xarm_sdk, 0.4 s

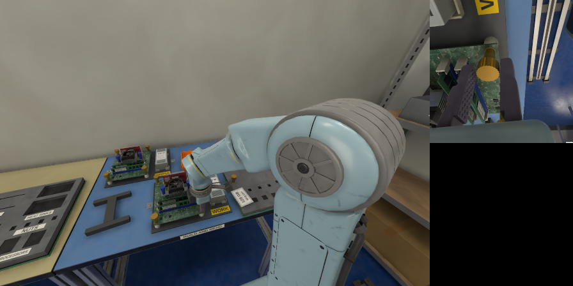R 367 108 46, 0 0 -100, -99 -11 0, 29. Camera 26 160 527, 82 -23 -53, -28 -96 0
arm.set_servo_cartesian([367.3, 108.4, 46.4, 179.9, 0.3, -83.4])
arm.set_gripper_position(343)

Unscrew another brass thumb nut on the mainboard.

arm.set_servo_cartesian([369.7, 118.0, 46.4, 179.9, 0.3, -126.9])
arm.set_gripper_position(336)
